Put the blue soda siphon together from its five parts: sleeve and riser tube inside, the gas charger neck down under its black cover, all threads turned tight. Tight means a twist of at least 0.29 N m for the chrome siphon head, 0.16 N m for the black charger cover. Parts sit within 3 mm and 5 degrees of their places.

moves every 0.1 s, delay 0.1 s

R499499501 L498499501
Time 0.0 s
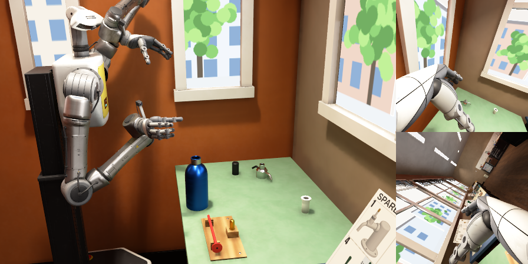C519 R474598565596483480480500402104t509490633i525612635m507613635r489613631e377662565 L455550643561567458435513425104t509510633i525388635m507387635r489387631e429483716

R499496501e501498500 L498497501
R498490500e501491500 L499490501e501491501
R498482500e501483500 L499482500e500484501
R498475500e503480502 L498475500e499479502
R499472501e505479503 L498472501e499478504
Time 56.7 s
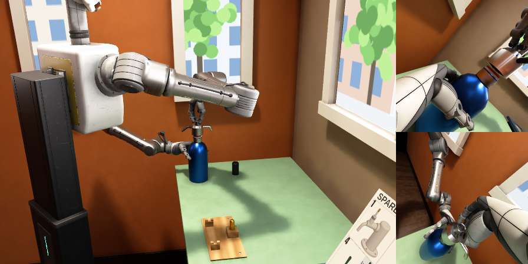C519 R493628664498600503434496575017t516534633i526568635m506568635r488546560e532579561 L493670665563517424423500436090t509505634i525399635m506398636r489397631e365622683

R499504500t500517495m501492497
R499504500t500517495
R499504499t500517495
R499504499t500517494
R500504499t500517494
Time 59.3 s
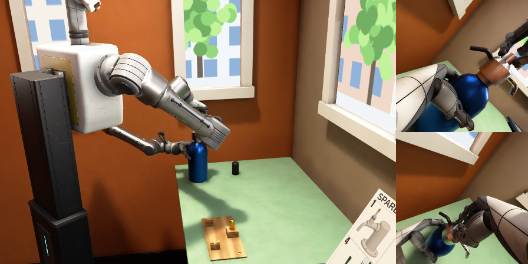C519 R492634665498600501590501544017t516534634i526567635m507567634r488546560e505610578 L492670666563517425423500436090t509505634i525399635m506398636r489397632e364622683

R501499499499527499500t500517494e538423533
R502500497498526499500t500517494e526428532 L500502498
R501499498498519500500t500517494e511453524 L499502499
R500499500499510500500t500518495
Rt500518494
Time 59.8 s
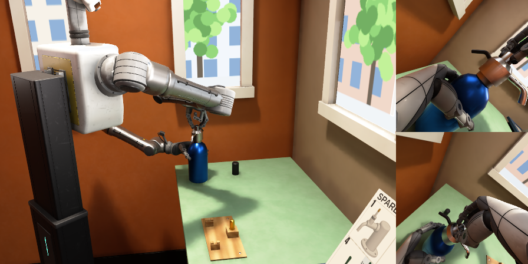C519 R492634665500600500600500503017t516533634i526567635m507567634r488546560e516584590 L493670665563517425423500436090t509505634i525399635m506398636r489397632e364622683

R501499498t500518494
Rt500517495i498492498m500493497
Rt500508498i499496499m500497499e502494501
Rt500499500i500500499m499500500e503490502
R501498497500495498500i500501500m500501500
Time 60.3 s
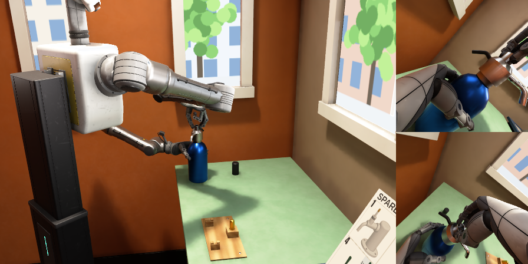C519 R492634665500600500600500502018t516533634i526567635m507567635r488546560e516583591 L492670666563517425423500436090t509505634i525399635m506398636r489397632e364622683

R502495495500488496500m500501500
R507493488500483494500t500500499i500501500m500502500
R515494480501482493500i500501500m500502500e522483476
R527495479502482493500t500497499i500505500m500506500r500500501e526480467
R539496486502482493500t499492500i500510500m500509500r500498505e527477462
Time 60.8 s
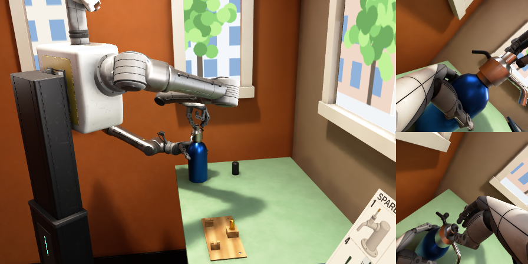C519 R496632661508600501597492523022t515531633i526569635m507569635r488546560e522576585 L492670666564517425424500436090t509505634i525399635m506398636r489397632e364622683

R539496498503482493500t498489501i500512501m500512501r501497507
R530497509503482493500t498488501i500513501m500512501r501497507
R513501512504482494500t498488500i500512500m500512500r501499506
R498505509505482494500t498489500i500512500m500511500r500500504
R487508504505481494500t498489500i500511500m500511500
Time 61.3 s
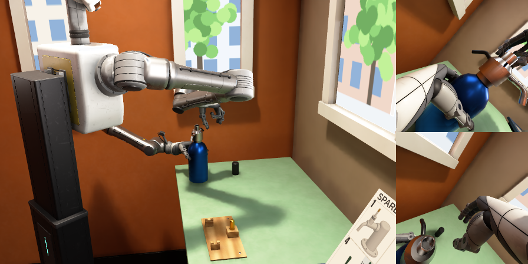C519 R511631662519597512581477554056t513515634i526587635m507587635r490543569e532568571 L493670665564517425424500436090t509505634i525399635m506398636r489397632e364622683

R481510500505482494500t498489500i500511500m500511500e502506491 Lr500504500
R477509499506482495500t498489500i500511500m500511500r500500501e501507492
R473505499506482496500t498489500i500511500m500511500e501507492
R469503502505482497500t498489500m500511500e500505497
R465503506503482499500t499491499i499507500m500510500e498502504
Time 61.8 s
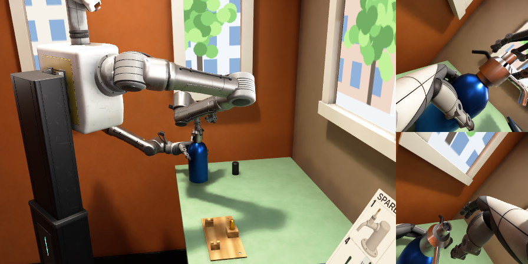C519 R501634663522593528557464574092t510497634i526606636m507605636r489543571e532571568 L493670665564517425424500436090t509505634i525399635m506398636r489397632e364622683

R464503518501486500500i500506499e492504518
R465503531500493501500t500497499e484508534
R475502543e481507540
R493501549t500499500e482502536
R515500546e489496523
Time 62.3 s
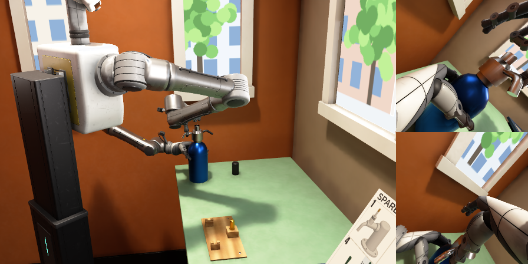C519 R485636677518593532544463582104t509489633i526613635m507613636r489543571e525573582 L493670665563517425423500436090t509505634i525399635m506398636r489397632e365622683

R534499535e497493509
R546499516t500503501e507492492
R552499496t500504501e514492478
R546499476e519494465
R534499460t500503501e520495457
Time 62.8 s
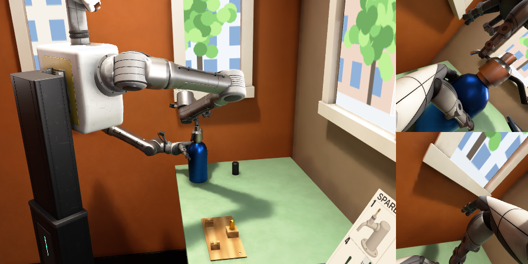C519 R504636688517593532545463582104t509490633i526613635m507613636r489543571e529569577 L493670666563517425423500436090t509505634i525399635m506398636r489397632e364622683

R513500451e517498457
R493500450e512500464
R472501459t500498500e505505480
R457500473t499496499e498510499
R450500494t499495499e490514521
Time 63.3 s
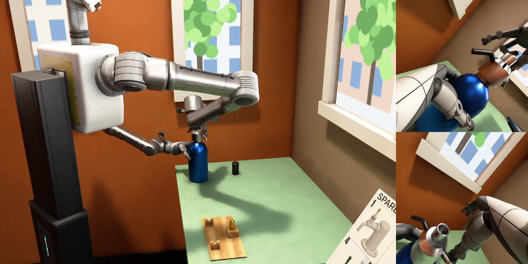C519 R505637668517593533545463581103t509494634i526613635m507613636r489543571e534569563 L493670665563517425423500436090t509505634i525399635m506398636r489397632e364622683

R451500514e483515537
R462500533t500497499e479512545
R477500545e479505544
R499500548e484499534 L499503499
R519499545e490495522
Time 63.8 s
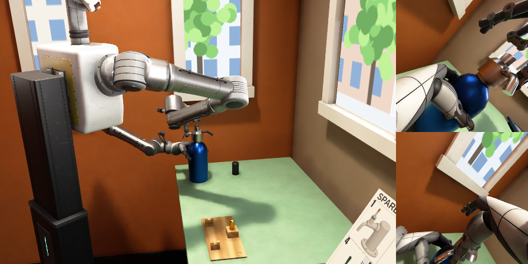C519 R485637676517593532545463582104t508487632i526613635m507613636r489543571e526575579 L493670665563517425423500436090t509505634i525399635m506398636r489397632e365622683

R537499531t500502501e500492505
R549499514t500504501e508492490
R551499491e516492474 L499502499
R545500471t501504501e520493462
R529500457e520495456
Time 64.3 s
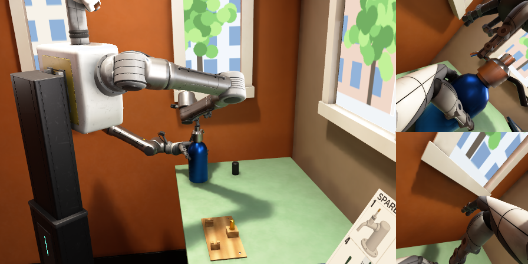C519 R502637689517593532545464582104t509489633i526613635m507613636r489543571e527571580 L493670665563517425423500436090t509505634i525399635m506398636r489397632e365622683

R510500449e516498458
R487500452e510502468
R469500461t500498500e503507483
R455500479t500497499e495512505 L498501499
R449500498t499496499e488514525
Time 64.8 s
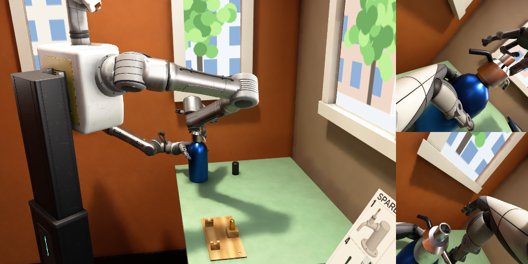C519 R504637667517593533545462581103t509493634i526613635m507613636r489543571e534571562 L493670665563517425423500436090t509505634i525399635m506398636r489397632e364622683

R453500513499496500500e487511531 L498502499
R463500521499489500500t500497499e491502525
R476494517497484501500e499486514
R487484508494483503500e506470505
R496482499491483503500t500501500e510461498
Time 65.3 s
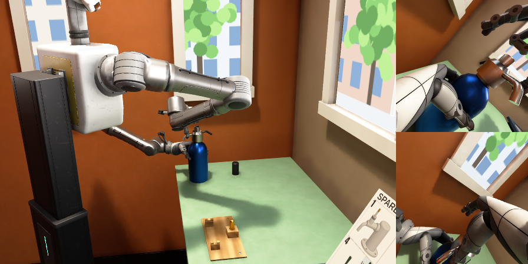C519 R483636672512594532531466589104t509489632i526613635m507613636r489543571e531570573 L493670665563517425423500436090t509505634i525399635m506398636r489397632e365622683

R500489492490483503500e510461494
R506498487490483503500t500501501
R514503485489483502500
R520505486489483501500
R522505491489483501500
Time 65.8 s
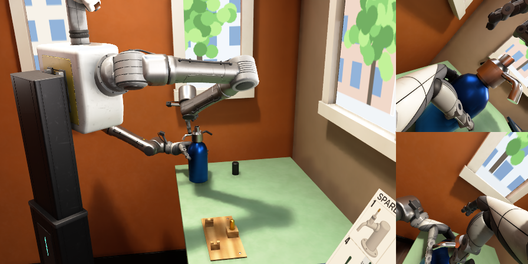C519 R486634666501599516503484599104t509490633i526613635m507613636r489543571e535551569 L493670665564517425424500436090t509505634i525399635m506398636r489397632e364622683

R518505496489483500500
R511505500489483499500
R505504501492488499500
hold
R500500499499499500500
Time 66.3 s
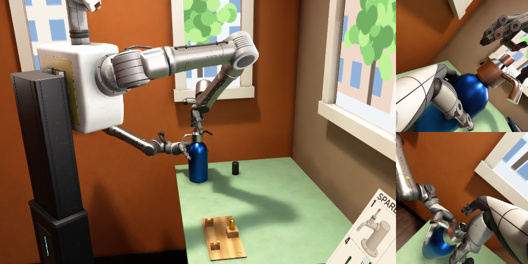C519 R493637665499600501478499597104t509490633i526613635m507613636r489543571e532537575 L493670665564517425424500436090t509505634i525399635m506398636r489397632e364622683

hold
Rt500502501i500498501
R499503499t501506501i500494501m500496500
R498510500t501509501i500490501m500493500
R499514500t502510500i500489500m500490500
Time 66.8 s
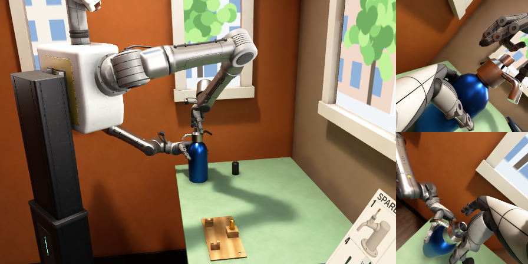C519 R493637665499600500477500597103t509491633i526611635m507612635r489543571e532536576 L493670665564517425424500436090t509505634i525399635m506398636r489397632e364622683

R499514500t501507500i500490500m500489500
R499510499i500490500m500489500
R499504499501500499500t500502499i500490500m500489500
Rt501505500i500490500m500489500
Rt501509500i500490500m500489500
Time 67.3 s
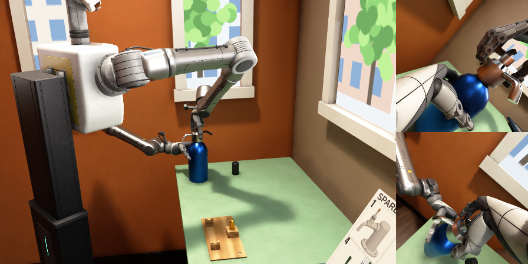C519 R492643665500600500477500597074t511503634i526591636m507594635r489543571e532542576 L493670665564517425424500436090t509505634i525399635m506398636r489397632e364622683

Rt502510500i500489500m500489500
Rt502510500i500495500m500489500
Rt502510500i500499500m500495500
R500500498t502510500m500501499
Rt500504499i499495499m500495498 L499501498
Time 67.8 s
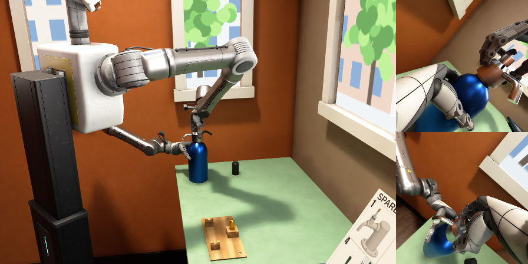C519 R492643665500600500477500597051t513515634i526583636m507583636r489543571e532543576 L493670666564517425424500436090t509505634i525399635m506398636r489397632e364622683

Rt500514498i499488498m500489497r500500497
R500499499500507500500t501523495i498483496m500482495e499502502
R500499499500518500500t501526495i498483497r500500497
R500499499500522500500t502528494i498483497m499483496r500500497
R500499498500519500500t502529494r500500497 L499502499
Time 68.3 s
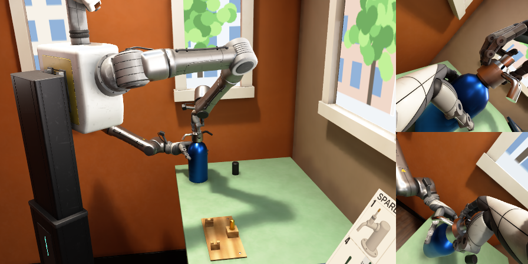C519 R492643665500600500488500599048t513516634i526581635m507582635r489543569e533544576 L493670665563517425423500436090t509505634i525399635m506398636r489397632e364622683

R500499498500515500500t502529494r500500497
R500500499500514500500t502529493r500501497
R500500499500514500500t502529493r500501497
R500500498500514500500t502529493r500501497
R500500498500521500500t502528494r500501497e496506509
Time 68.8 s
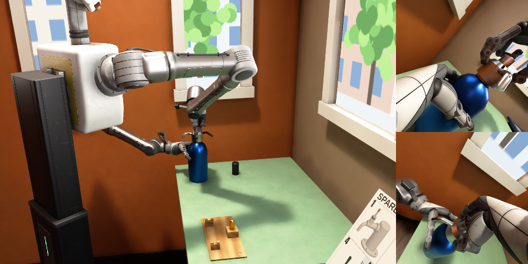C519 R492643665500600500516500599048t513517634i526580636m507581636r489544564e533550575 L493670666563517424423500436090t509505634i525399635m506398636r489397632e364622683

R500499498499531500500t502528494
R500500498499537499500t502528494r500501499
R499500499500537499500t502528494r500502499
R499499498500530499500t502528494e489511519
R500499498500519500500t502529494
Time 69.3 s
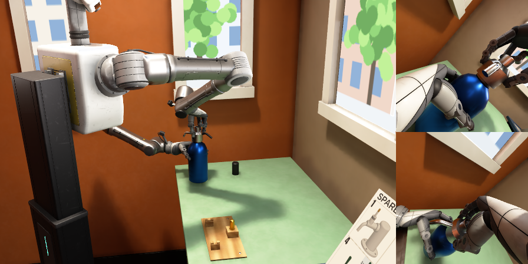C519 R493643665500600500562500578047t513516634i528579636m507581636r489546561e529556582 L493670665563517424423500436090t509505634i525399635m506398636r489397632e365622683

R500500498499511500500t502529494
R500500498499509499500t502529494 Lt504468503m500511499r499504500
R500499498500509499500t502529494
R501499498500509500500t502529494
R501500498500508500500t502529494m499484495
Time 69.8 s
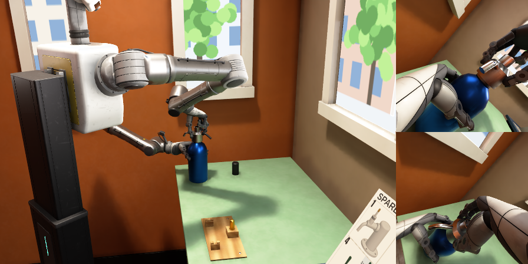C519 R492643665500600500577500564048t513516634i528579636m507581636r489547560e526558586 L492670665562517423422500437090t509505634i525399636m507398636r488397631e365621684

Rt502529494 L499503500
Rt502529494i496487497
R501500498t502529494
R501500499500500500500t502528494
Rt502528494
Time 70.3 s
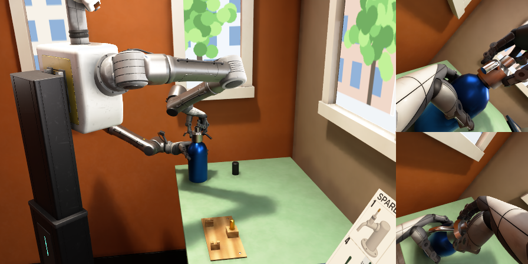C519 R492643665500600500580500560047t513516634i527578636m507581636r489547560e526558587 L492670665562517424423500437090t509505634i525400636m507398636r488397631e365621684

Rt502528494 L499503499
Rt503528494
Rt503529494
Rt501516498i498493499m500491498
Rt500501500i500499500m500499500 L500502499
Rt500499500i500501500m500501500
L499502498
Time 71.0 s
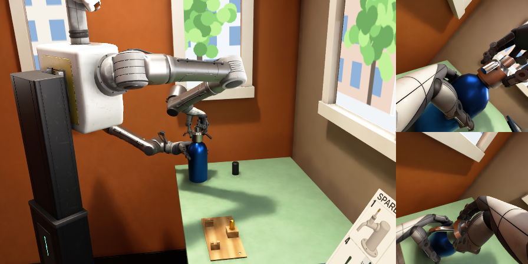C519 R492643666500600501580499560049t513515634i528579636m507582636r489547560e526558587 L493670666563517424423500436090t509505634i525400636m507398636r488397631e365621684

Rt500499500i499500500 L499502498
R499499498i499500500m500501500
Rt499496500i500503500m500504500
Rt499494499i499510499m500508499r500498505 Lr500505501
Rt500497500i498511499r500497507
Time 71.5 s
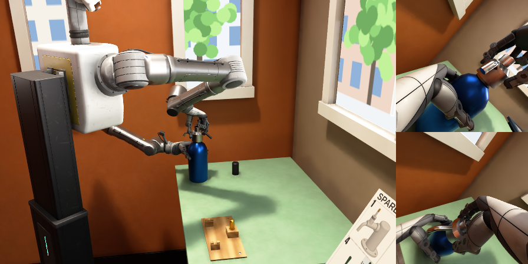C519 R492643665500600500580500560056t512512634i528583636m507586636r489547560e526559587 L493670666563517425423500436090t509505634i525399635m507398636r488397631e364622683

Rt500501500i498507499m500503499r500497507
R500496499500501500500i499501500r500499506
R500489498500502500500i500498500m500499500
R500480498r500500503
R500470499
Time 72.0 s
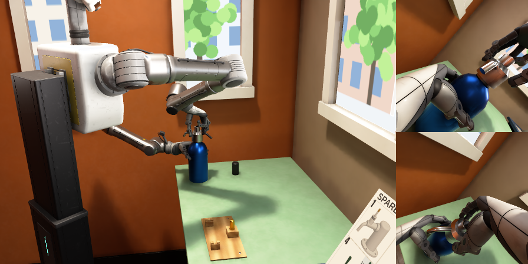C519 R493639665500600500581500558062t512512634i526590635m507590635r489544570e526556587 L493670666563517425424500436090t509505634i525399636m506398636r488397632e364622683

R504463496500501501500e506474493
R514461489501504501500e510470485
R524469478503507502500
R532484467504510503500
R534499458505512503500e519503452
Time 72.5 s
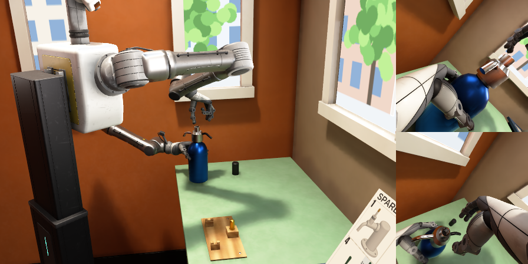C519 R501624658498600504586500551062t512512634i526590635m507590635r489543571e533546575 L493670666563517425424500436090t509505634i525399636m506398636r488397632e364622683

R528508450506513503500e517508450
R519512446506513503500e513512450
R512514445506513502500e510515449
R509515445506513502500e506517451
R508516444506513502500e503516450
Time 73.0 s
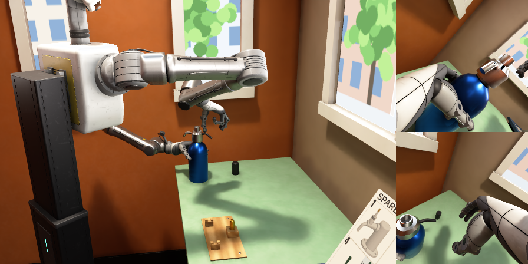C519 R512629631495598517596500529062t512512634i526590635m507590635r489543571e540552548 L493670665564517425424500436090t509505634i525399636m506398636r488397632e364622683

R506516444506513502500e501514448 L499502499
R505516444506513501500e498513449
R504516445506513500500e495514450
R503517444506513500500e492512450 L498502499
R500516453506511501500e495494473 Lt504468503r501504500
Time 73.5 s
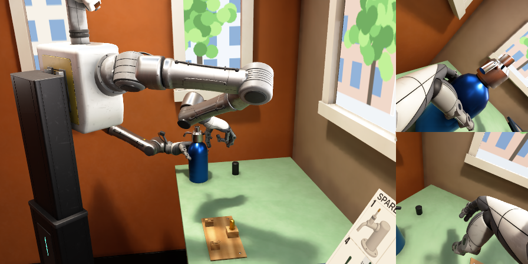C519 R516638603498596529600500506062t512512634i526590635m507590635r489543571e539559521 L493670665563517425424500436090t509505634i525399636m507398636r488397632e365622683

R500511467504508500500e504465510
R501506479502505500500e507459523
R502504484501504500500e504477510
R501505483501504500500e499499494 L498503500
R501505482501504500500e496509482 L498502499
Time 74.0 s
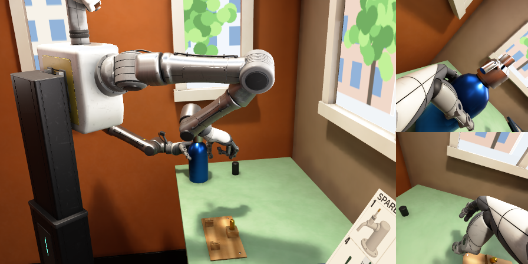C519 R517642591501594534600500496062t512512634i526590635m507590635r489543571e540548523 L493670665563517425423500436090t509505634i525399636m507398636r489397631e365622683

R501506479502505500500e494513475
R499510468504508500500e487523456
R499514455505511499500e478530438
R499515450506512499500e470529432 L497501499
R499515452506511498500e465526435
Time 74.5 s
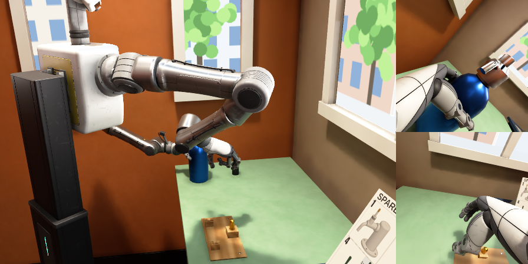C519 R518648572507591540598501480062t512512634i526590635m507590635r489543571e531560496 L493670665563517425424500436090t510505635i525399636m507398636r489397631e365622683

R499515457505510498500e463522442
R498516459505510498500e461520448
R497516461505510498500e457520450 L498502499
R496517461505509498500e453519453
R496518460505509498500e447519454
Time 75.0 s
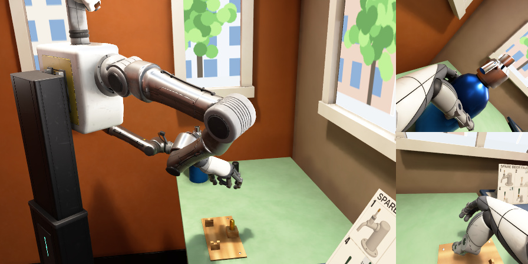C519 R519656552517587546593500464062t512512634i526590635m507590635r489543571e511570468 L493670665564517425424500436090t509505635i525399636m507398636r489397631e365622683

R494521460505510498500e443521457
R492526460503508497500e440523463
R489530463502506498500e440523469
R486530475e449525480
R486526489e463526491
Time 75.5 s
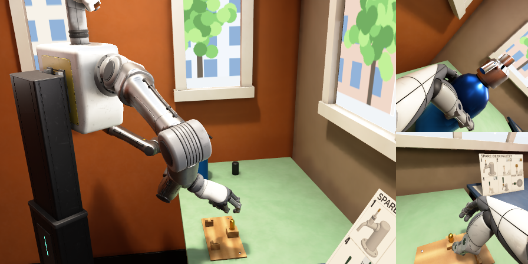C519 R515669533525584548589501454062t512512634i526590635m507590635r489543571e482580450 L493670665564517425424500436090t510505635i525399636m507398636r489397631e365622683

R491515499
R496505501
hold
hold
hold
hold
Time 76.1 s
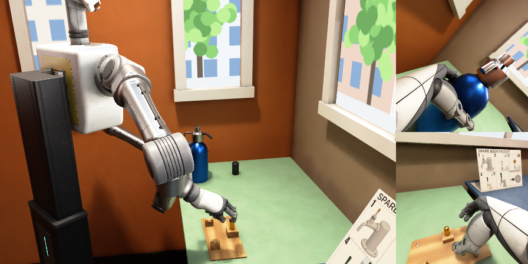C519 R513673533525584548588500453062t512512634i526590635m507590635r489543571e478584450 L493670665563517425424500436090t509505634i525399636m507398636r489397631e365622683

hold
R498498501
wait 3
Ri499501501m500498500
Rt499494501i497507502m499486495
Rt498486501i494513501m498469478
Rt497481500i494518499m499463459
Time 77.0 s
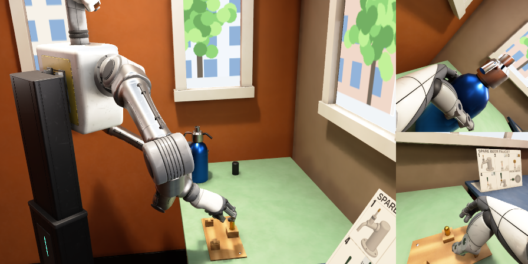C519 R513673533525584548588500453064t511505635i523598637m505574628r489543571e478584450 L493670665564517425424500436090t509505634i525399636m507398636r489397631e365622683

Rt498484498i494515497m501473457
Rm502488469
hold
Ri499503499m500499494
Rt500502501i499502500m500500497
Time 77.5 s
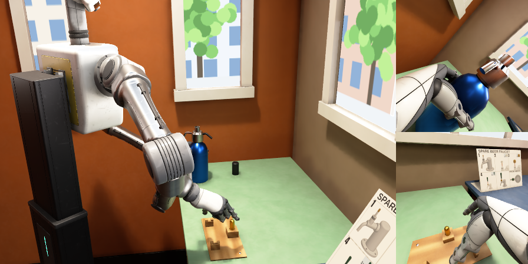C519 R513673533525584548588500453072t509490633i517608635m507547583r489543571e478584450 L493670665563517425424500436090t509505634i525399636m507398636r489397631e365622683

R505505504t501506501i499498500e493511503
R514514510500501499500t502509501i500493501e485525505
R519522515t502510500i500491500e479537510
R519526516t501507500i500490500e477541514
R515523515i500490500e478537514
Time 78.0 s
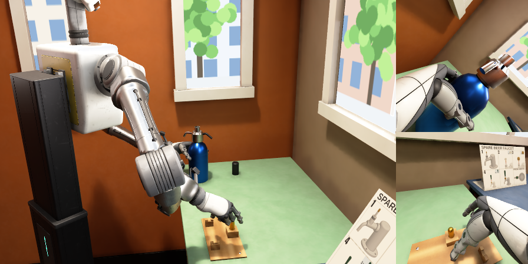C519 R519680537526584548588500453057t510501636i516601636m507547580r489543571e472593452 L493670665564517425424500436090t509505634i525399636m507398636r489397631e365622683

R509518511t501502499i500489500e480529512
R505513508t501506500i500489500e483522510
R503510507t502509500i500489500e487517509
R502506505t502510500i500489500e492511506 L498501500
Rt502510500i500495500
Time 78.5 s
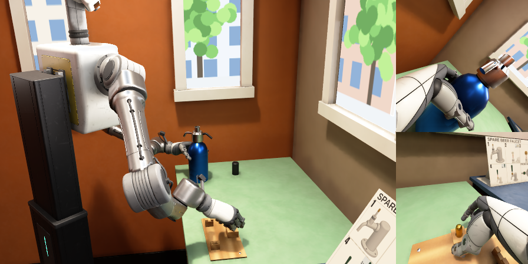C519 R524689543526584548588500453039t512510634i516583636m507547580r489543571e462608458 L493670665563517425424500436090t509505634i525399636m507398636r489397631e365622683

Rt502510500i500495500
Rt502509500i500496500
Rt501508500
Rt499500500i500495499 L498502499
Rt500509498i501487497m500500498r500500498
